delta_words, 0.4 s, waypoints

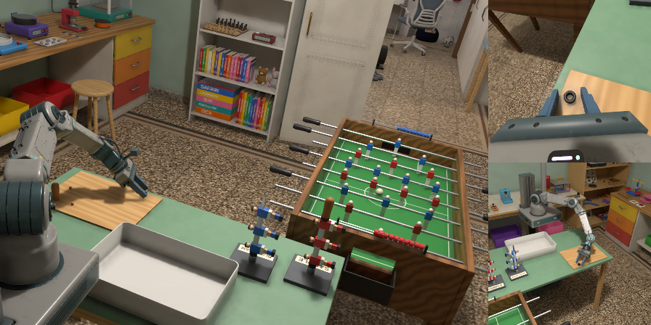R -229 980 1546, 70 71 6, 7 1 -100, 42. Base. Camera 1011, 7 46 88, 99 -15 0

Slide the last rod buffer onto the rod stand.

R down 5 near 1 tipaway 0 B500500500
